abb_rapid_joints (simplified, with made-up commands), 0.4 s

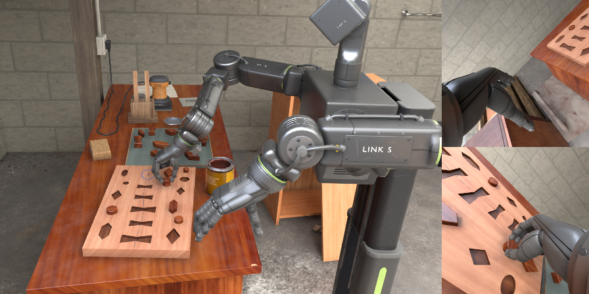R joints 93 37 -111 114 45 -65 89, 518 -94 49, 0 0 -100, 100 6 0, 18, tips 13 22 105, 20 52 106, 6 53 105, -8 36 48, -19 35 44. L joints 46 127 -40 124 112 -50 9, 353 446 272, 0 0 -100, -100 0 0, 81, tips 13 10 103, 18 -89 104, 3 -90 105, -11 -90 102, -24 -88 86. Torso joints 791. Base. Camera 393 1040 720, -3 -90 -44, -100 1 4
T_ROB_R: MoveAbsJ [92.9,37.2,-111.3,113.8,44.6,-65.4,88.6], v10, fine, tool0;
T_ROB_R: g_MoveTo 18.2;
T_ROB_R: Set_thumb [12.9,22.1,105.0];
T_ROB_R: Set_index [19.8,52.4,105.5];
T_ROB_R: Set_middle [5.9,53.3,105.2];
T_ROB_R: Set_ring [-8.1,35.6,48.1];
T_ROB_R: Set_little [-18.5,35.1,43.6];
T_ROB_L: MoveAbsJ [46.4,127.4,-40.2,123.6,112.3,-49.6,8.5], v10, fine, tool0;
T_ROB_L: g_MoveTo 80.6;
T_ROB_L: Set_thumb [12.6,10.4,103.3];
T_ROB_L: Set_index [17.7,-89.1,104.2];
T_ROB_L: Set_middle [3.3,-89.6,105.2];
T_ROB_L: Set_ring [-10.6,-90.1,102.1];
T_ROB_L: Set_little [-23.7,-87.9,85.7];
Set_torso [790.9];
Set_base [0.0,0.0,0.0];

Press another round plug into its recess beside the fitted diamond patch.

T_ROB_R: MoveAbsJ [92.1,37.0,-111.4,113.4,43.8,-65.1,88.9], v20, fine, tool0;
T_ROB_R: g_MoveTo 2.8;
T_ROB_R: Set_thumb [13.4,30.3,103.4];
T_ROB_R: Set_index [19.8,50.2,104.0];
T_ROB_R: Set_middle [5.0,47.2,103.1];
T_ROB_R: Set_ring [-8.2,35.3,47.4];
T_ROB_R: Set_little [-17.9,34.4,43.6];
T_ROB_L: MoveAbsJ [46.4,127.3,-40.2,123.5,112.3,-49.6,8.5], v10, fine, tool0;
Set_base [0.0,-0.1,0.0];
